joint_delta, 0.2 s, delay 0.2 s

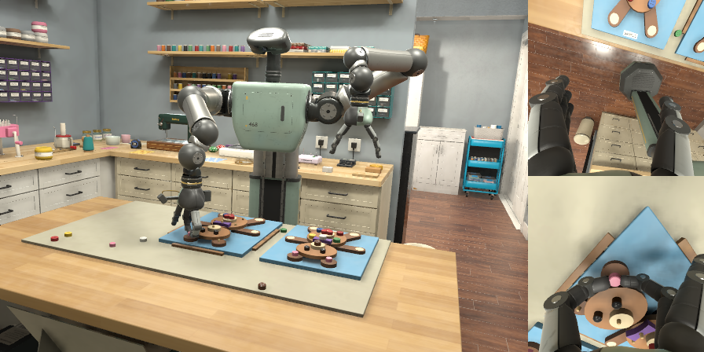R joints 96 -1 -129 42 -65 32 -80, 690 -100 893, 0 0 -100, -78 -62 0, 11, tips 0 -16 128, 23 103 129, 0 12 130, -23 103 129. L joints 167 60 -145 130 -84 35 -125, 373 351 1133, 0 0 -100, 0 -100 0, 126, tips 0 76 145, 23 -74 147, 0 -74 147, -23 -74 147. Torso joints 744. Base. Camera 1864 349 1324, -96 -20 -19, -21 98 4

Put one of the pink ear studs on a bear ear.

R498499499498501500500489t500506497i500500500m500488494r500499501 B500500500
